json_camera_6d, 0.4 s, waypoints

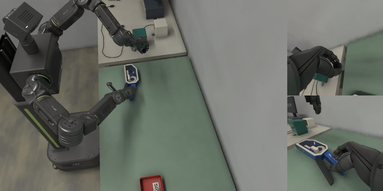R -88 -30 1309, -14 -2 99, 93 -33 13, 22, tips 13 22 105, 20 57 105, 5 57 105, -8 34 55, -18 33 49. L 2 -259 1319, 20 52 83, -72 65 -23, 17, tips 13 -24 104, 20 -54 105, 5 -53 105, -9 -36 47, -18 -35 43. Base. Camera 1080, -6 -60 -80
{"right": {"position": [-0.088, -0.030, 1.309], "rotation": [-0.328, -0.943, -0.062, 0.934, -0.333, 0.127], "gripper": 0.022, "thumb": [0.013, 0.022, 0.105], "index": [0.020, 0.057, 0.105], "middle": [0.005, 0.057, 0.105], "ring": [-0.008, 0.034, 0.055], "little": [-0.018, 0.033, 0.049]}, "left": {"position": [0.002, -0.259, 1.319], "rotation": [0.660, 0.554, -0.507, -0.723, 0.652, -0.229], "gripper": 0.017, "thumb": [0.013, -0.024, 0.104], "index": [0.020, -0.054, 0.105], "middle": [0.005, -0.053, 0.105], "ring": [-0.009, -0.036, 0.047], "little": [-0.018, -0.035, 0.043]}, "base": [0.000, 0.000, 0.000]}

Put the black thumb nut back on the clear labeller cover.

{"right": {"position": [-0.087, -0.021, 1.321], "rotation": [-0.327, -0.943, -0.064, 0.934, -0.333, 0.127], "gripper": 0.022, "thumb": [0.013, 0.021, 0.104], "index": [0.020, 0.058, 0.105], "middle": [0.005, 0.057, 0.105], "ring": [-0.008, 0.033, 0.055], "little": [-0.018, 0.033, 0.049]}, "left": {"position": [-0.023, -0.235, 1.330], "rotation": [0.861, 0.378, -0.340, -0.506, 0.713, -0.486], "gripper": 0.002, "thumb": [0.014, -0.038, 0.100], "index": [0.019, -0.047, 0.103], "middle": [0.005, -0.046, 0.102], "ring": [-0.009, -0.036, 0.047], "little": [-0.018, -0.035, 0.043]}, "base": [0.000, 0.000, 0.000]}
